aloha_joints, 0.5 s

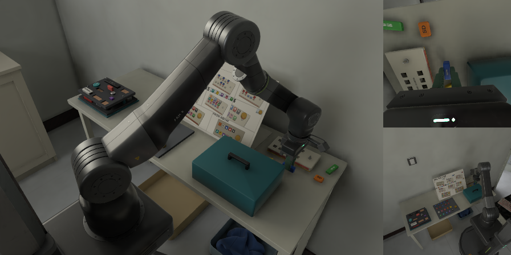R joints 18 61 67 0 52 73, 616 -252 37, 0 0 -100, -100 2 0, 15. Torso joints 450. Base. Camera -124 -475 759, 57 54 -62, 68 -73 -1
[0.318, 1.065, 1.168, -0.001, 0.911, 1.278, 0.14, 0.450, 0.000, 0.000, 0.000]

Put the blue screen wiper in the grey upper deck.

[0.172, 0.899, 1.341, -0.002, 0.903, 1.415, 0.00, 0.450, 0.000, 0.000, 0.000]
